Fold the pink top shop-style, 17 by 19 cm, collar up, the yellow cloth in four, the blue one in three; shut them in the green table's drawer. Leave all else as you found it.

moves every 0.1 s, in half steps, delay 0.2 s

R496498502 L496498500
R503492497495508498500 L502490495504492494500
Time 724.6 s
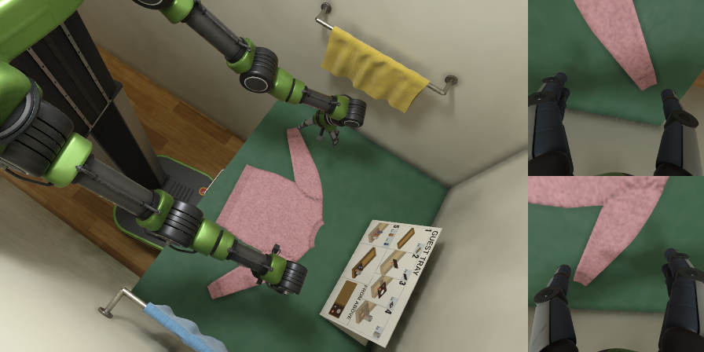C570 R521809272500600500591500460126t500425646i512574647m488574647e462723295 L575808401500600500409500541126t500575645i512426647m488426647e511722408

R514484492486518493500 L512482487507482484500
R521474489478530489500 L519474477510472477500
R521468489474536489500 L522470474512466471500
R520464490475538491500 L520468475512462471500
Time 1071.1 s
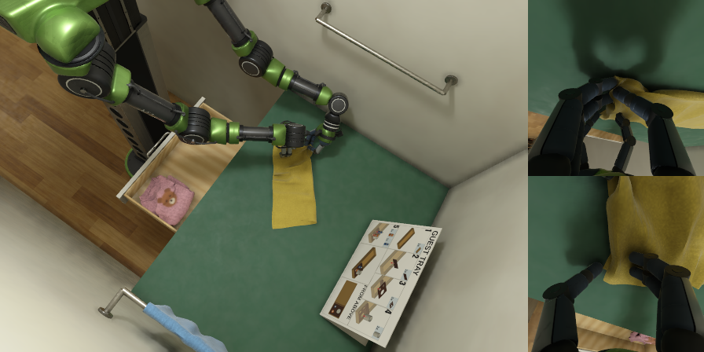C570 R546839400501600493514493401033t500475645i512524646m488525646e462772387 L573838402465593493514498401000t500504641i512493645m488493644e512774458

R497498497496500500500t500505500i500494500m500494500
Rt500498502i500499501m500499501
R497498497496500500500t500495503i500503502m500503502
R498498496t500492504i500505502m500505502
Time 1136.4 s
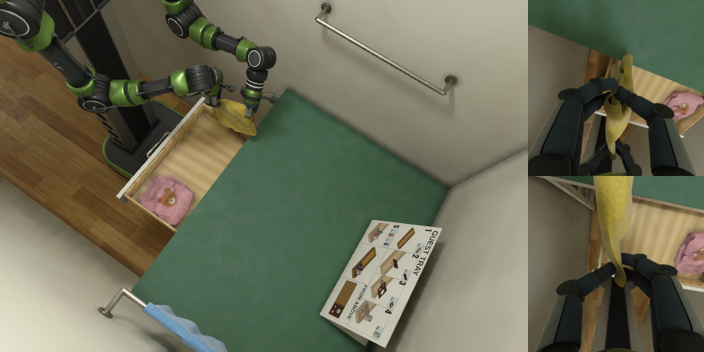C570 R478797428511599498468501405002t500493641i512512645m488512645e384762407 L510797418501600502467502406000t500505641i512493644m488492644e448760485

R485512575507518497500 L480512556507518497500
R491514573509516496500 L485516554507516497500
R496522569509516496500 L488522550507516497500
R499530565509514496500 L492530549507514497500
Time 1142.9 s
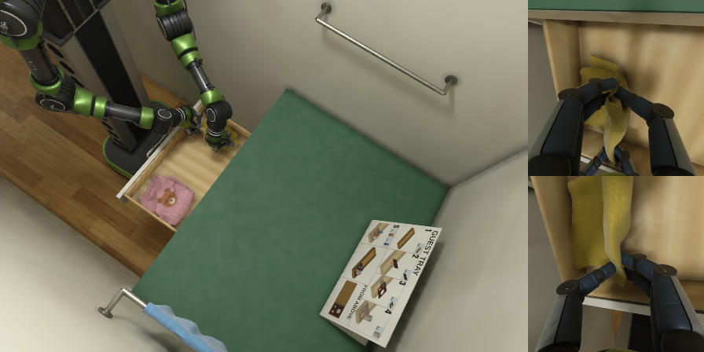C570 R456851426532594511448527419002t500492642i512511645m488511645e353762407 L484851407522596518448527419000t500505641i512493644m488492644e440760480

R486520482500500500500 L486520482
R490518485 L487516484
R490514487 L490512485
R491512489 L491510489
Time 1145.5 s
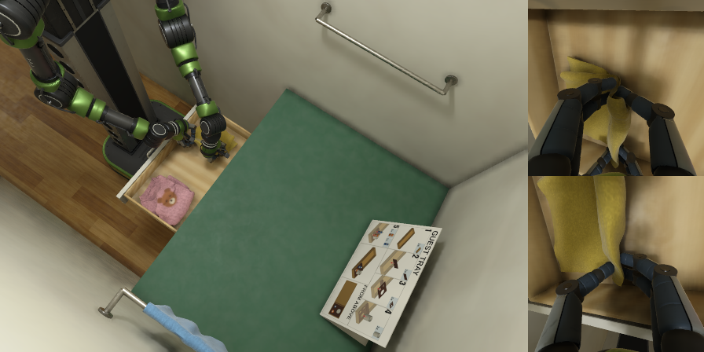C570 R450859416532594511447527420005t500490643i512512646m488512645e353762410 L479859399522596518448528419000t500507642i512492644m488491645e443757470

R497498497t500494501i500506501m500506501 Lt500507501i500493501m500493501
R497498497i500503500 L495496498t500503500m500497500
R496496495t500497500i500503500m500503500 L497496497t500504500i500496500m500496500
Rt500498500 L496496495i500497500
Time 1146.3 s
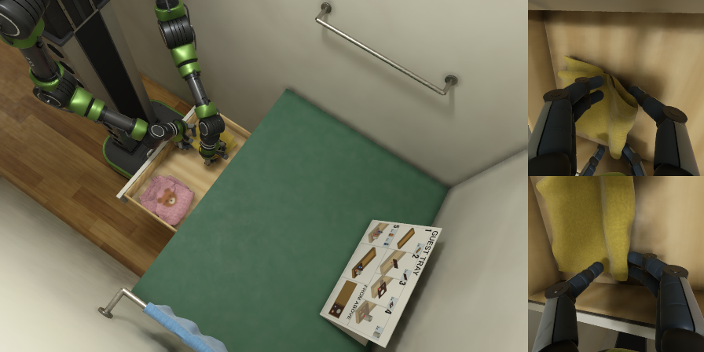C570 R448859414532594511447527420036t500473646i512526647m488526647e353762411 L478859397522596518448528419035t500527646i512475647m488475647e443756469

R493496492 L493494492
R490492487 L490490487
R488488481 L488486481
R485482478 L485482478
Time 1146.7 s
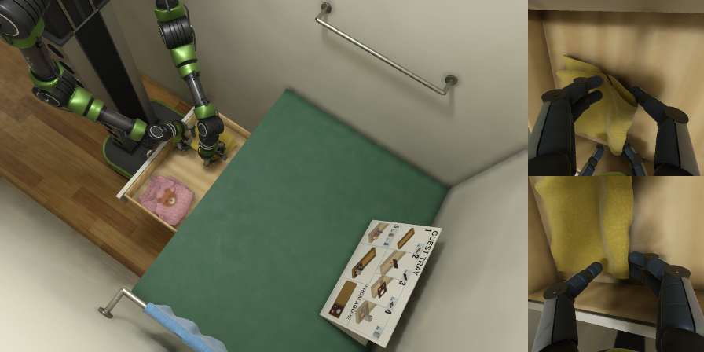C570 R448858413532594511447527420038t500472646i512527647m488527647e352761411 L477858397522596518448528420038t500528646i512473647m488473647e442756468

R484476476 L484476476
R482472477500500500500 L484470476
R485466478 L485466478
R486462482 L486460482
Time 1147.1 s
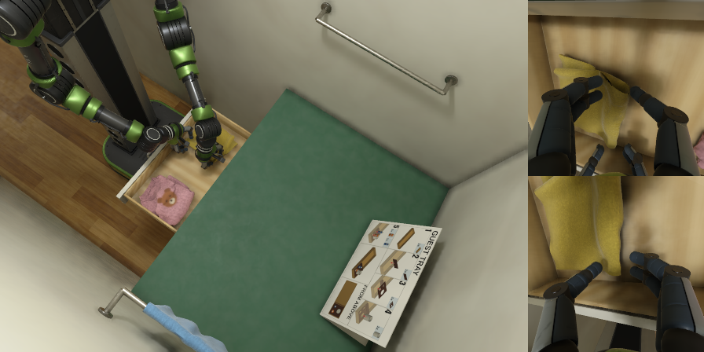C570 R445855409532594511447527420039t500472646i512527647m488527647e350761413 L474855392522596518448528420038t500528646i512473647m488473647e442756466

R490458485 L490458485
R492456490 L492456490
R496456495 L496456495498500501500
R497458499498500501500 L497456499
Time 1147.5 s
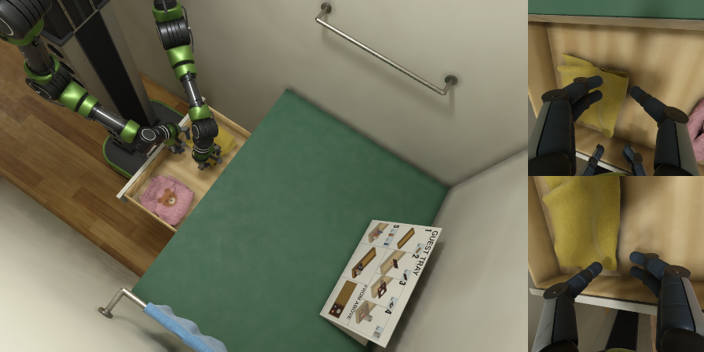C570 R443849406532594511447528420039t500472646i512527647m488527647e347760417 L472849389522596518448528419038t500528646i512473647m488473647e441756467

R498456501496500502500 L501456502496500502500
R499456503 L503456501496500502500
R500456506497500503500 L503456503496500502500
R500458506497500503500 L506456504496500502500
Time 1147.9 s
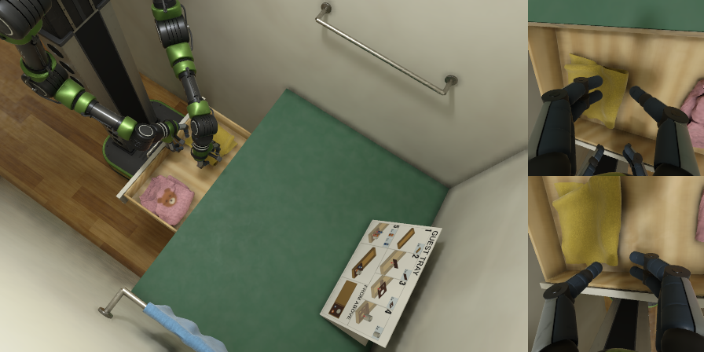C570 R443842405532594510447526419039t500472646i512527647m488527647e345759418 L472842389522596517447526419038t500528646i512473647m488473647e439757470

R503456507496500502500 L509456505496500502500
R504456509496500502500 L511456506497500503500
R505456513496500502500 L512456508497500503500
R505456517496500502500 L513456510
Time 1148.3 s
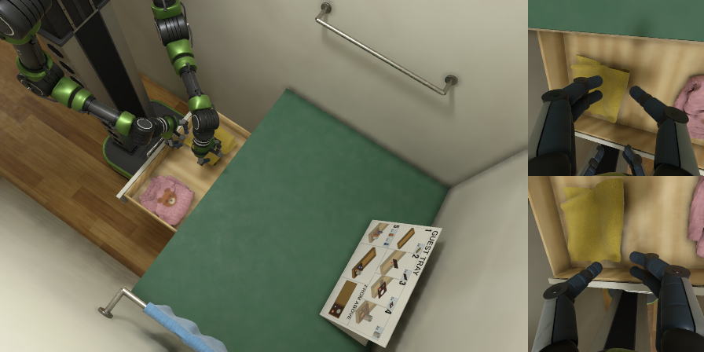C570 R443835406531595508447524419039t500472646i512527647m488527647e342758418 L473835389521597515447524419038t500528646i512473647m488473647e439758473

R505460517496500502500 L513460512496500502500
R505464517 L513466512
R506472515498500501500 L511472511
R505480511498500501500 L507480508
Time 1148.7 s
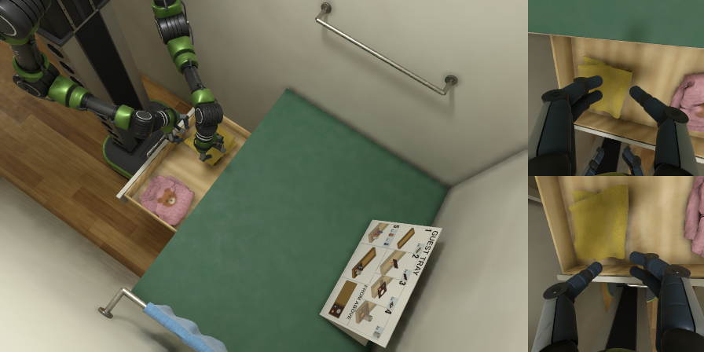C570 R444828408529595506447522418039t500472646i512527647m488527647e339757417 L476828390519597513447522418038t500528646i512473647m488473647e439759475

R503488507 L505488507
hold
hold
hold
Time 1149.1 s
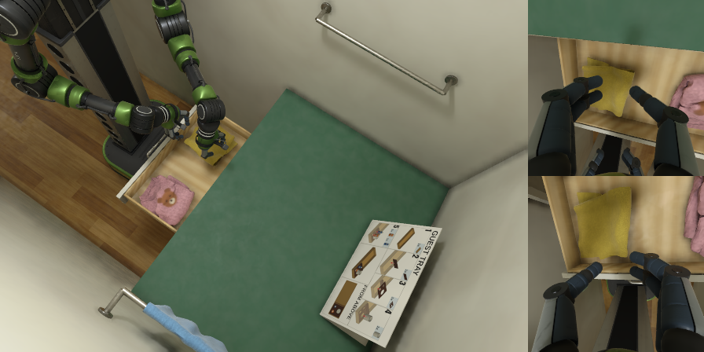C570 R445825410529596506446521418039t500472646i512527647m488527647e338757416 L477825391519597513447521418038t500528646i512473647m488473647e439759476

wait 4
L499498503
hold
hold
R499502503 L499502503498500501500i500499500m500499500
R499504503498500501500t500499500i500501500m500501500 L497504503t500501500
R500510504 L494510502
R500516506496500502500 L493516503498500501500i500499500m500499500
R500522506496500502500t500499500m500501500 L491524504t500501500i500499500m500499500
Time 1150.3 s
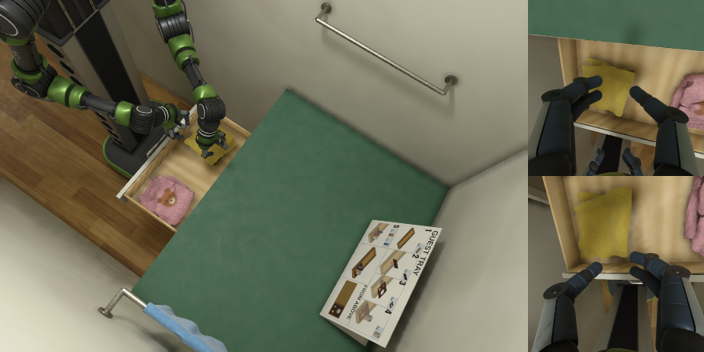C570 R445825410529596505446521418039t500472646i512527647m488527647e338757415 L477825391519597512447521418038t500528646i512473647m488473647e439759477

R503528507494498502500i500501500m500501500 L491530504497500503500t500501500i500498500m500498500
R503534507493498503500 L488534503497498503500m500499500
R504538509493498503500 L488538503497498503500i500499500
R501540508493500505500 L486538503497498503500
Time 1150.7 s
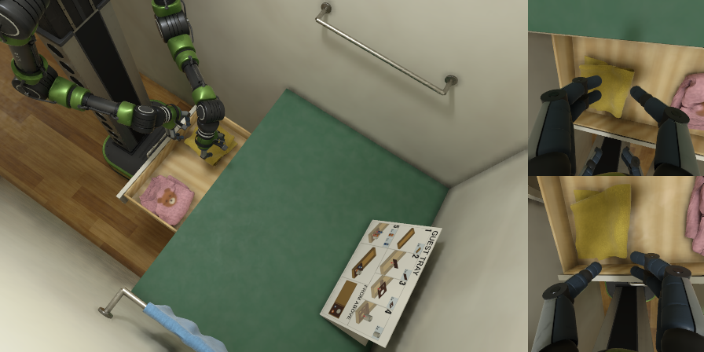C570 R445829410528596503446519418041t500471646i512528647m488528647e339758414 L476829392518598511446520418041t500529646i512472647m488472647e438760477

R501540508493500505500 L488540503496498502500
R503538507493500503500 L489540505494500502500
R503540507493498503500 L489540505494500502500
R503540507493498503500 L491540504495500504500
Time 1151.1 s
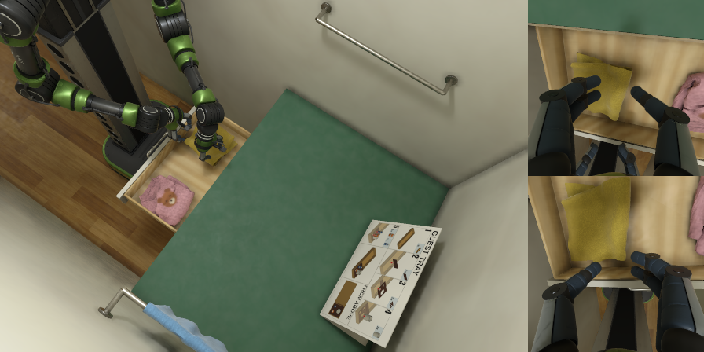C570 R446835411525597500446514417041t500470646i512529647m488529647e341758412 L474835392516598510447517417042t500530646i512471647m488471647e438760477

R500540506493500503500 L493540503497498503500
R500540506493500503500 L493540503497498503500
R500540504493500503500 L494540502497498503500
R500540504493498503500 L494540502
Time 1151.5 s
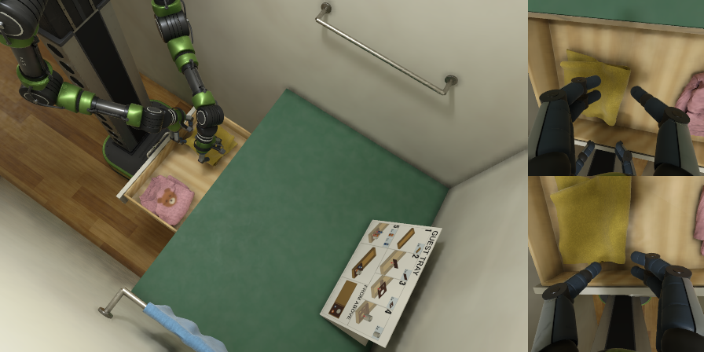C570 R446842412523597496447509416041t500470646i512529647m488529647e343759409 L472842392514599508447514416042t500530646i512471647m488471647e438760477

R500540504493498503500 L496540502496498502500
R501540502 L497540503496500502500
R501540502496500502500 L497540503496500502500
R499542503 L499540503
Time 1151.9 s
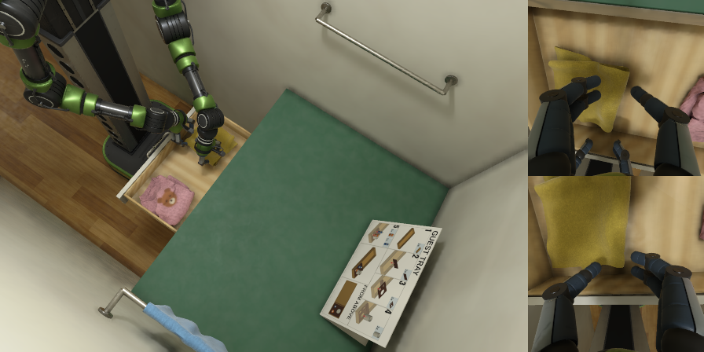C570 R446849413522597492447505415041t500470646i512529647m488529647e346760408 L472849392513599507448513416042t500530646i512471647m488471647e439759476

R499542503 L500542500
R498540501498500501500 L500540500
R498536501 L498538501
R498532501 L499532503
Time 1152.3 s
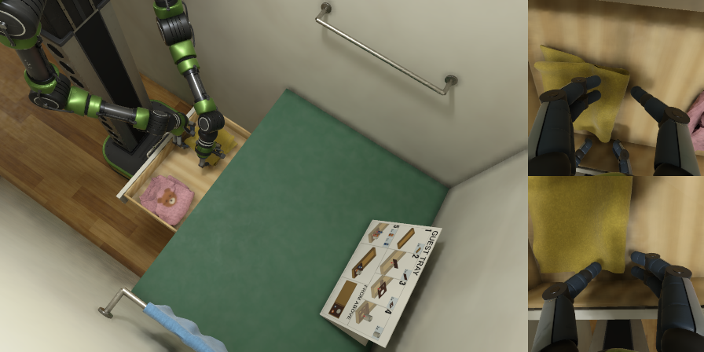C570 R447856413521597490447503415041t500470646i512529647m488529647e350761407 L472856392512599505448511416042t500530646i512471647m488471647e441758473

R499526503 L499526503
R499518503 L499518503
R499512503 L499512503
hold
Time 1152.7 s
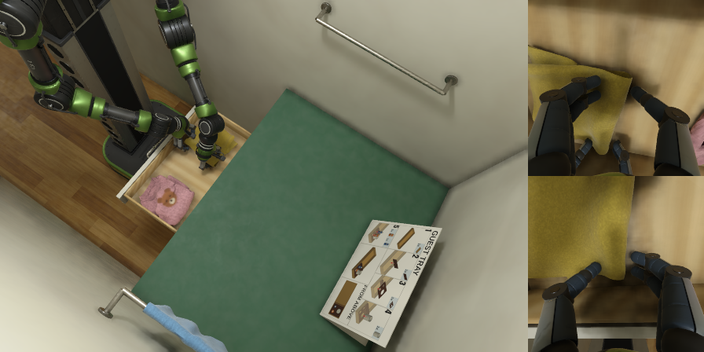C570 R446862413521597490447502415041t500470646i512529647m488529647e353762407 L472862392512599505448511416042t500530646i512471647m488471647e443756469

hold
hold
R500500500
hold
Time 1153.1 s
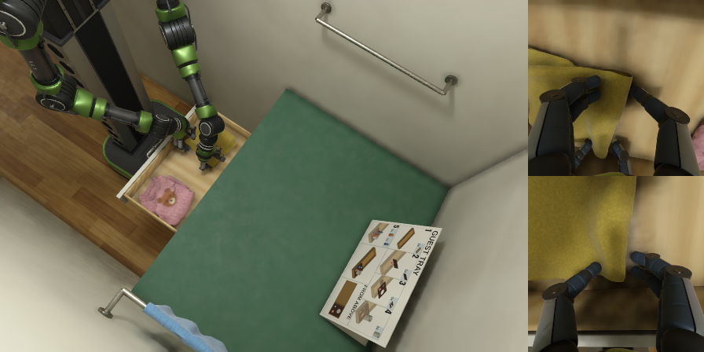C570 R446863413521597490447502415041t500470646i512529647m488529647e354762407 L472864392512599505448511416042t500530646i512471647m488471647e444756467

hold
Rt500501500i500499500m500499500 L498500501t500497500i500502500m500502500
Rt500503500i500497500m500497500 Lt500493498i500505499m500505499
Rt500505499i500496499m500496499 Lt500497499i500503499m500503499
Rt500504500i500496500m500496500 Lt500491497i500508498m500508498
Rt500505499i500496499m500496499 L498498501502500499500t500499500i500501500m500501500
Rt500511497i500492498m500492498 Lt500491498i500506499m500506499
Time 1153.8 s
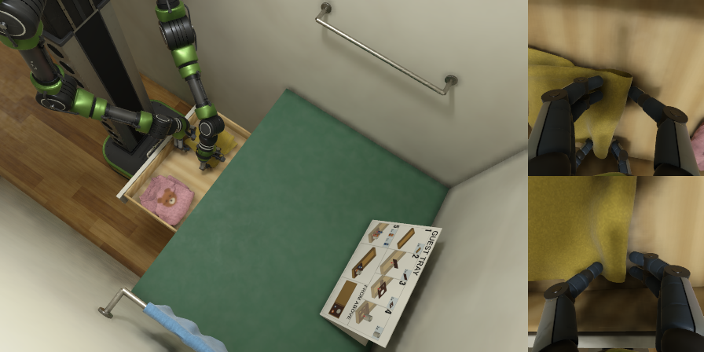C570 R447864413521597490447502415036t500474645i512526646m488526646e354762407 L471864392512599505448511416034t500525644i512474646m488475646e444756467

Rt500502500i500498500m500499500 Lt500484495i500512497m500513497
Rt500507498i500494499m500495499 L498500501502500499500t500478491i500518494m500518494
Rt500513495i500489497m500489497 Lt500482492i500516495m500516495
Rt500521491i500483494m500482494 Lt500490496i500510497
